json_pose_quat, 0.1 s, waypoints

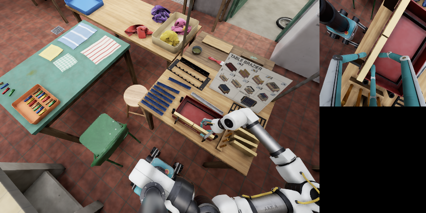R 443 -107 82, -5 21 -98, 100 -4 -6, 42, tips 0 -30 199, 22 14 199, -22 14 199. Base. Camera 103 24 971, 34 22 -91, 53 -85 -1
{"arm": {"position": [0.443, -0.107, 0.082], "rotation": [0.091, -0.718, -0.688, -0.054], "gripper": 0.042, "thumb": [0.000, -0.030, 0.199], "index": [0.022, 0.014, 0.199], "middle": [-0.022, 0.014, 0.199]}, "base": [0.000, 0.000, 0.000]}

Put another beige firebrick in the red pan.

{"arm": {"position": [0.444, -0.111, 0.135], "rotation": [0.084, -0.716, -0.691, -0.052], "gripper": 0.043, "thumb": [0.000, -0.029, 0.200], "index": [0.025, 0.015, 0.200], "middle": [-0.024, 0.015, 0.200]}, "base": [-0.001, 0.000, 0.000]}
